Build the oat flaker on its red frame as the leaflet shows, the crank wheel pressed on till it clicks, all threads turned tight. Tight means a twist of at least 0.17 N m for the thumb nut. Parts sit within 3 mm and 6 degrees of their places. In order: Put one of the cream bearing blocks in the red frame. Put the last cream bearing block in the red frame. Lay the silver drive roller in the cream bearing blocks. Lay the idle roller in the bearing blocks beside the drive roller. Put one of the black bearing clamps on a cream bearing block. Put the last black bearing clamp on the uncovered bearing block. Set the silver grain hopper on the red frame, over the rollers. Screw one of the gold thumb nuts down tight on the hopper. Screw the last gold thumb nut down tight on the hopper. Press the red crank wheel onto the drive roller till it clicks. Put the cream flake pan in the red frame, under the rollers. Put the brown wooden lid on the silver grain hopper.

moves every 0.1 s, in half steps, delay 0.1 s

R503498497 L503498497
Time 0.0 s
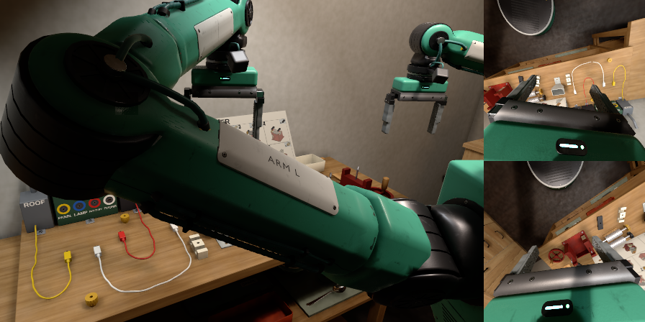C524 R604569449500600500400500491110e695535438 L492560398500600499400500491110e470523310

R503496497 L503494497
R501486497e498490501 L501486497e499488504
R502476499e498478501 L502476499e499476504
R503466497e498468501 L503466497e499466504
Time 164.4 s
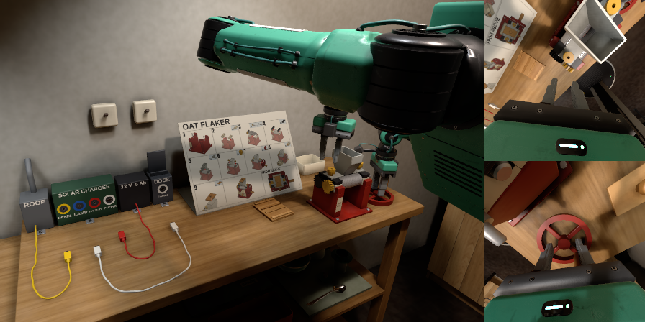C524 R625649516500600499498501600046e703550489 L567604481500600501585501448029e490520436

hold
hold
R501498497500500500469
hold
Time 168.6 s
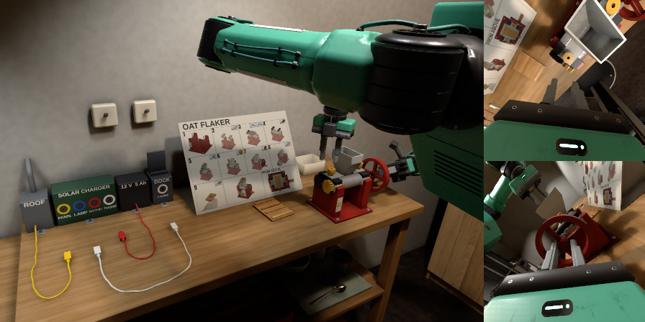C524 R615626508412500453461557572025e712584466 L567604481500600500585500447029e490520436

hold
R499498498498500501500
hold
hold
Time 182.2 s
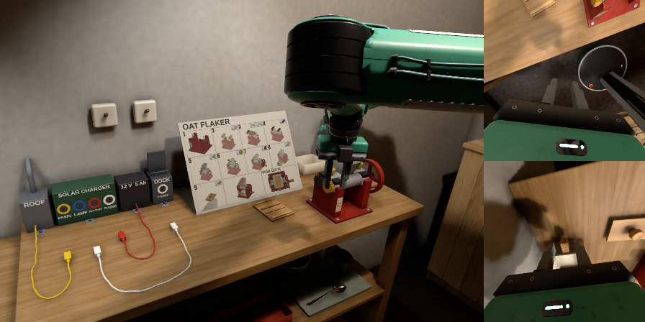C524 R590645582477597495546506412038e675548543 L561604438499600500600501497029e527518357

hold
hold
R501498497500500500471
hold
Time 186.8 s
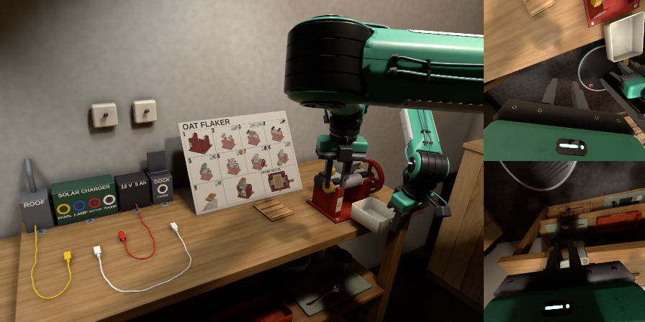C524 R612640449496597523411507454015e634542515 L561604438499600500600501497029e527518357

hold
hold
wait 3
R503498501
hold
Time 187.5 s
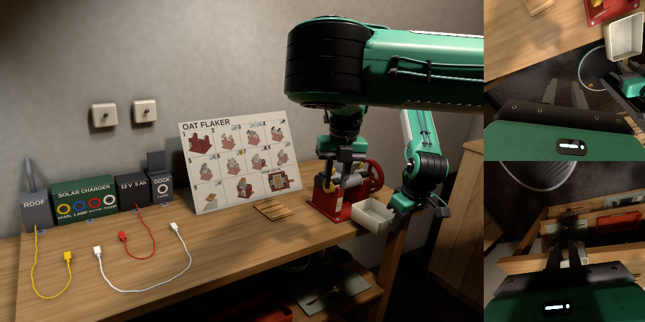C524 R612641449496597523411507454015e634542515 L561604438499600500600501497029e527518357

hold
R503498501
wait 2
R495508515500500506500
R489516529498498511500e532520529
R488514532499498509500e540530534
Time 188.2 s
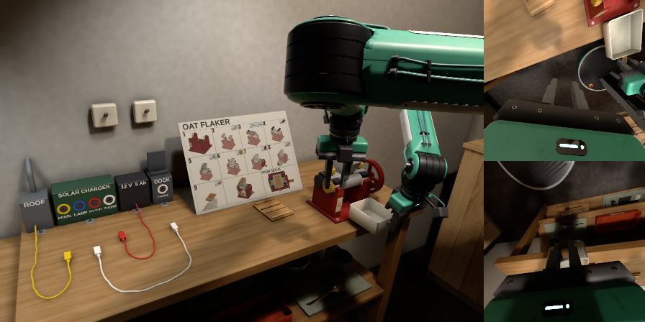C524 R611642451493597523412504454015e635542516 L561604438499600501600501497029e527518357

R489506529499500504500
R490500525
R490498520
hold
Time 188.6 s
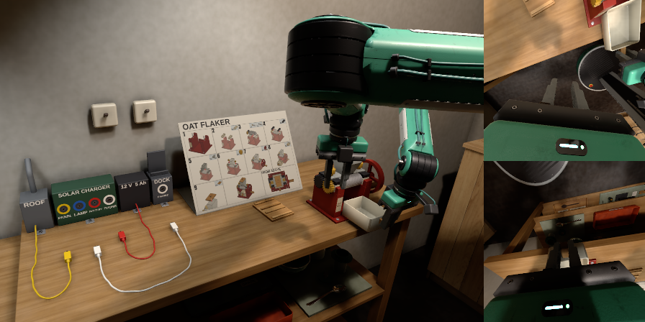C524 R608644458490597522412501453015e641546522 L561604438499600500600501497029e527518357

R499498504
hold
hold
R493498517
R483498536
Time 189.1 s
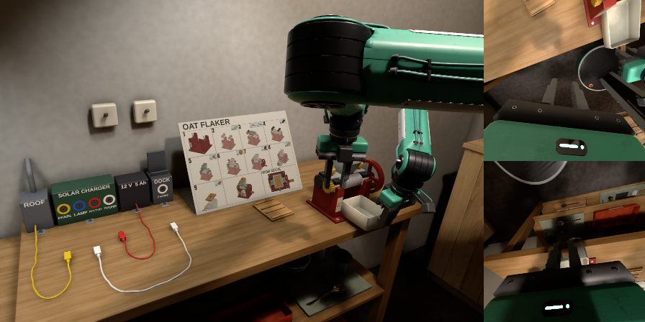C524 R607644459490597522412502453015e642545522 L561604438499600500600501497029e527518357

R477498549
R473498554e516480520
R470498558e516480520
R473500554e514486516
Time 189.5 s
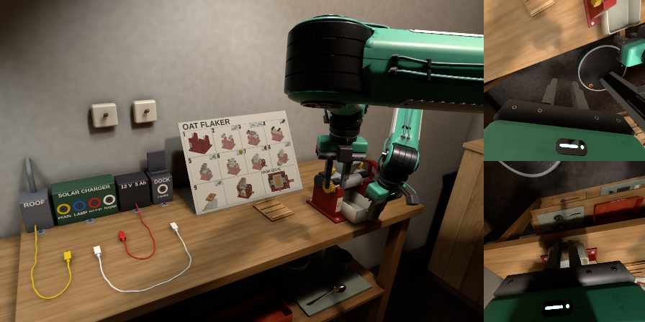C524 R600644471490597522412502453015e646541527 L561604438499600500600501497029e527518357

R477500549e513492512
R482500538e510494509
R486502526e504494505
R490502520
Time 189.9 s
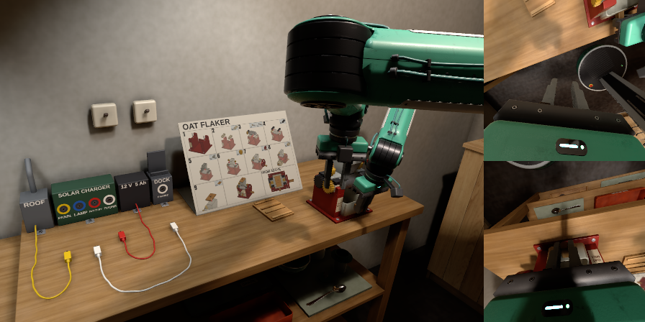C524 R595645480490597522412502453015e648539530 L561604438499600500600501497029e527518357

R497500514
R499500509
R499500504
hold
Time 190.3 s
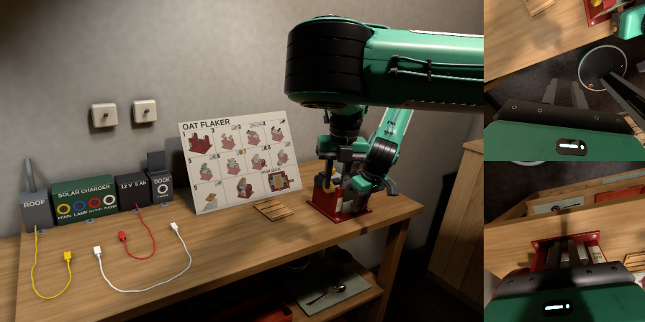C524 R595645482490597522412502453015e649539530 L561604438499600500600501497029e527518357

hold
R499500504500500500516
hold
hold
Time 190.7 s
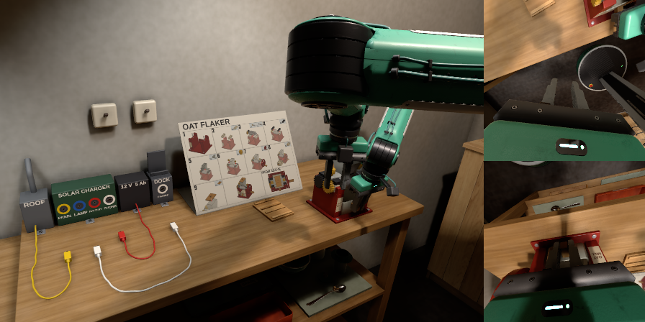C524 R594645482490597522412502453031e649539530 L561604438499600500600501497029e527518357

hold
R506494494
R515476476
R524452461
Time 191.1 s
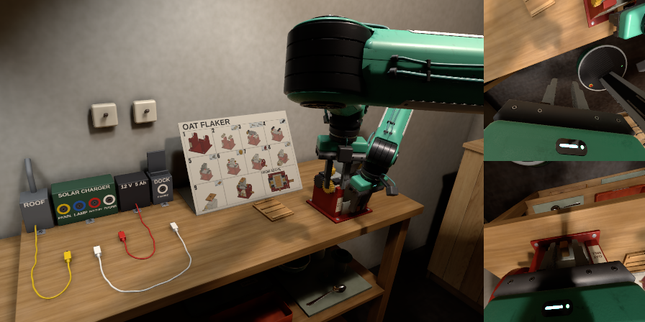C524 R595644481490597522412502453031e649539530 L561604438499600500600501497029e527518357

R526420471e504454511
R523398494e516434522
R531388521497502499500e538418535
R544390544495502498513
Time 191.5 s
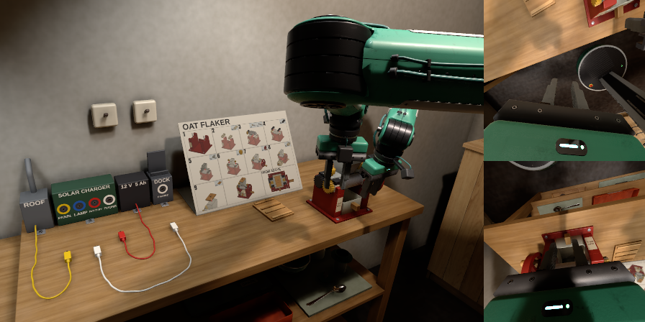C524 R600626477490597522412501453031e650530532 L561604438499600500600501497029e527518357

R556402567495502498500
R565418585492504496500e616436556
R564444600490504495500e629454551
R555466612490504495500e635474545
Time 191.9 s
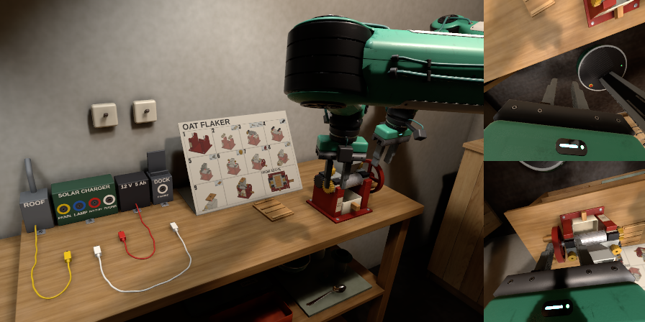C524 R613605496493598516411501455044e677511547 L561604438499600500600501497029e527518357

R538490622490504495500e615494529
R518510625490504495500e585508518
R496528625490506495500e548520510
R481546618492506495500
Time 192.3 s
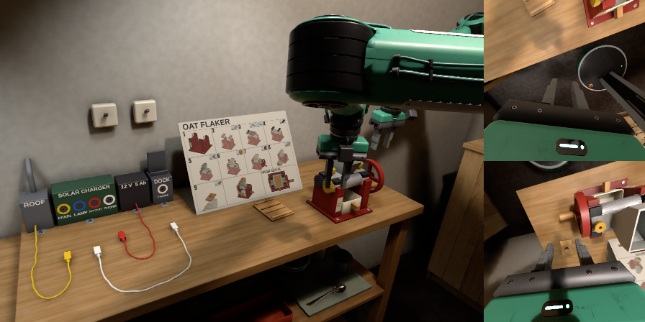C524 R618606520496600509409500458044e695511551 L561604438499600500600501497029e527518357

R467562608492504496500
R458572596493502498500
R457588580496502499500e446558492
R459598562497502499500e438564486
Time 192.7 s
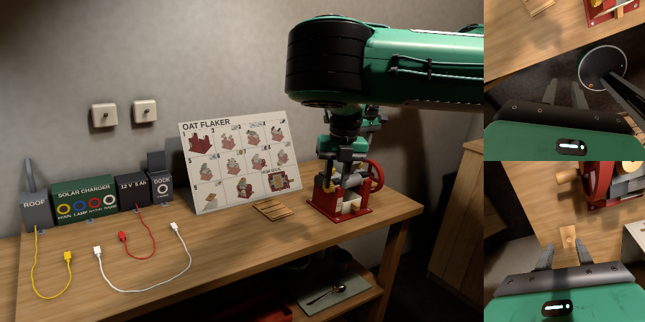C524 R610620543499600502408500460044e695520552 L561604438499600500600501497029e527518357

R471586536e450562486
R486562516500500500500e468542488
R497536503
R499516498
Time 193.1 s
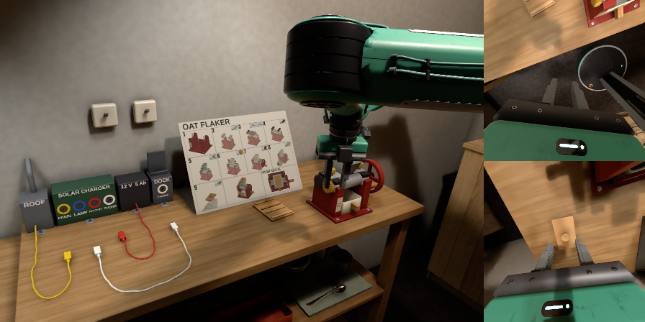C524 R605637551501600500408501461044e685531549 L561604438499600500600501497029e527518357

hold
R499502498
hold
hold
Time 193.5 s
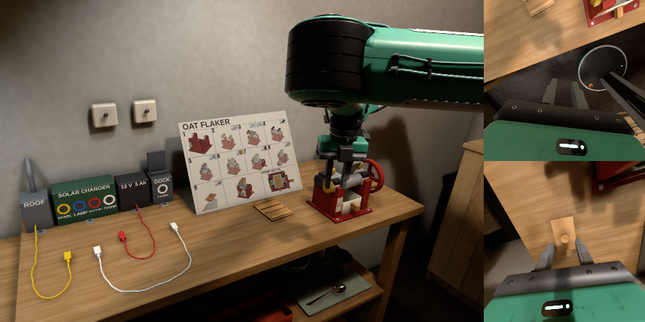C524 R605639550500600500408500461044e684533549 L561604438499600500600501497029e527518357

hold
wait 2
R501518497
R501538497
R501546497
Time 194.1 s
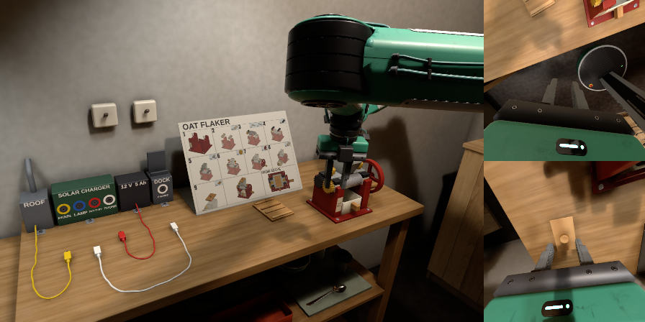C524 R605642550500600500408500461044e683536548 L561604438499600500600501497029e527518357

R502540499499498503500
R501524497
R503506497500500500500
hold
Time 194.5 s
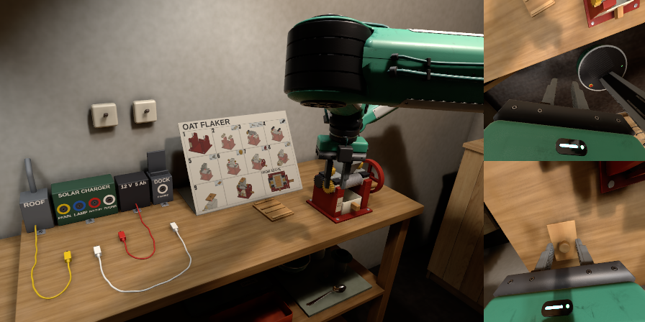C524 R605649550499600500408499460044e682540547 L561604438499600500600501497029e527518357

R502496499500500500470
hold
hold
hold
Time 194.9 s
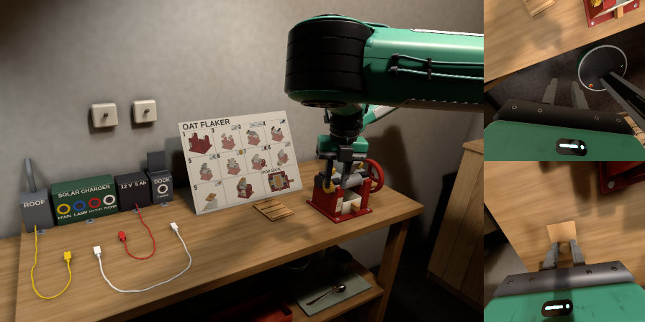C524 R605649550500600500408500460020e682540547 L561604438499600500600501497029e527518357

hold
R501500497500500500493
R501500497500500500504
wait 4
R501468497e501478504
R501432497e510456509
R497398492e515442512
